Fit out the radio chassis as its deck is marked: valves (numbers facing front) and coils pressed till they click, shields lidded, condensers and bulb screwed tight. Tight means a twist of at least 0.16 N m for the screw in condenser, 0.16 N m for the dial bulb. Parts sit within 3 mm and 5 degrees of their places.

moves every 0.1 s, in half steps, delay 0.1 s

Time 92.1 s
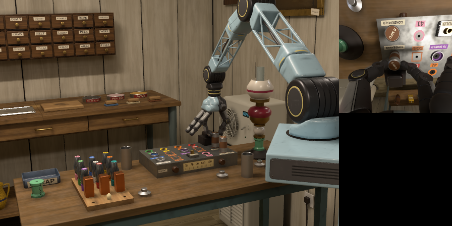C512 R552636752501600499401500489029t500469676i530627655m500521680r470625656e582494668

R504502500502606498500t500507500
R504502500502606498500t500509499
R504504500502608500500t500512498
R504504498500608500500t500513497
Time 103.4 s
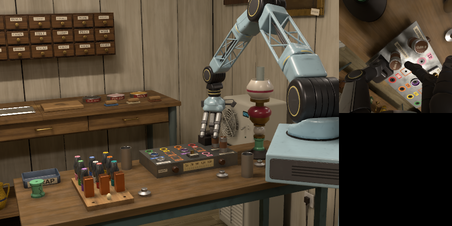C512 R553637752501600499485499401048t500463675i530625657m500534678r470624657e597496672

R500498500500424500500
R500500500500450500500
R500500500
hold
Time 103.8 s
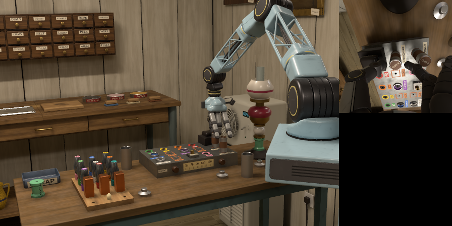C512 R553637752501600499523499403048t500463675i530625657m500534678r470624657e602497674

hold
hold
Rt500508500i500502498m500486500r500502498
Rm500484500
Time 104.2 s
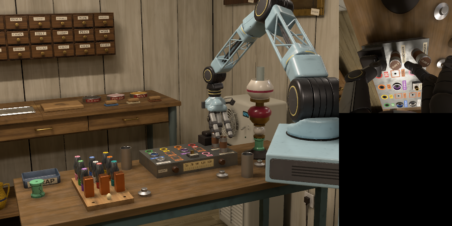C512 R553637752501600499523499403045t500464675i530625657m500532678r470625657e602497674

Rm500484499
Rm500483498
Rt500503501m500482497
Rt500504501
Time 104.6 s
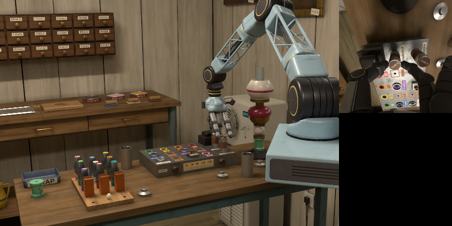C512 R553636751501600499523499403031t500469676i530625657m500523680r470626655e602497673

R500502502500500500500t500507500m500483496
Rt500509499
Rt500510497
Rt500512496
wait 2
R498504502500524500500
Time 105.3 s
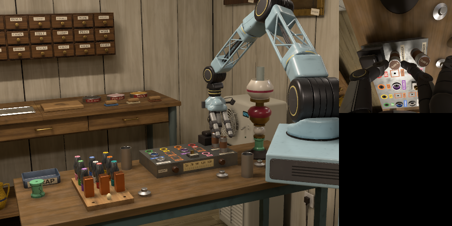C512 R553636751501600499523498403029t500471677i530625657m500523681r470626655e602497674

R498504502502550500500
R498504502502578500500
R500504500502594500500
R498504502502604500500
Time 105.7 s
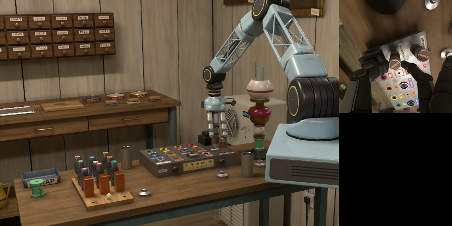C512 R553636751501600499484499401029t500471676i530625657m500523681r470626655e596496672

R500504502502606500500
R500504502502608498500t500501499
R500504500502606498500t500502498
R500504500502606498500
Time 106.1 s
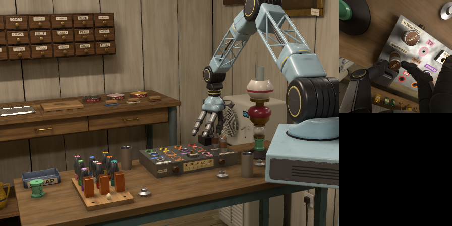C512 R552636751501600499422500438030t500469676i530625657m500522681r470626655e587494669

R502504502502606500500t500506497
R504504502502608500500t500510497
R504502502500608498500t500514497
R504502500500606498500
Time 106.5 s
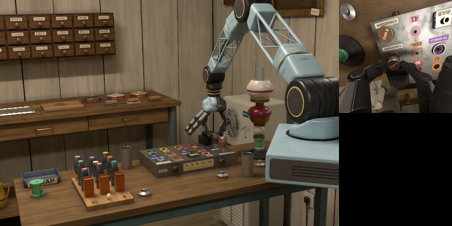C512 R552637752500600499400500507030t500468676i530625657m500521680r470626655e578494666

R504504498500606498500
R504504498502606498500t500504500
R502504498500606498500t500505500
R502504496500606498500t500507500
